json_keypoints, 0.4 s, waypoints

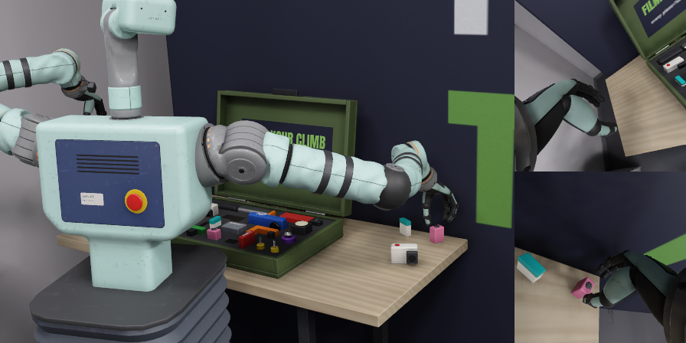R 536 -552 61, 0 1 -100, 72 -69 0, 43, tips 13 12 105, 18 67 106, 3 68 105. L 415 311 311, 0 0 -100, -100 0 0, 44, tips 13 -11 105, 18 -68 106, 3 -68 106. Base. Camera -1389 -787 780, 90 33 -29, 32 -94 -6
{"right": {"points": [535.6, -553.0, 181.2, 512.9, -530.5, 61.3, 558.4, -574.1, 61.1], "thumb": [12.9, 11.7, 104.8], "index": [18.1, 67.2, 105.6], "middle": [3.2, 67.5, 105.2]}, "left": {"points": [415.3, 311.3, 431.2, 382.8, 311.5, 311.3, 447.1, 311.3, 311.1], "thumb": [12.9, -10.9, 104.8], "index": [18.2, -67.6, 105.7], "middle": [3.5, -67.9, 105.6]}, "base": [0.0, 0.0, 0.000]}

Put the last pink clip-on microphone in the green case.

{"right": {"points": [536.7, -550.9, 177.8, 513.8, -528.6, 57.9, 559.7, -572.2, 57.7], "thumb": [13.0, 11.5, 104.8], "index": [18.1, 67.4, 105.6], "middle": [3.2, 67.6, 105.9]}, "left": {"points": [415.4, 311.3, 431.1, 382.9, 311.4, 311.1, 447.4, 311.2, 311.0], "thumb": [13.0, -11.0, 104.8], "index": [18.2, -67.3, 105.7], "middle": [3.5, -67.5, 105.6]}}
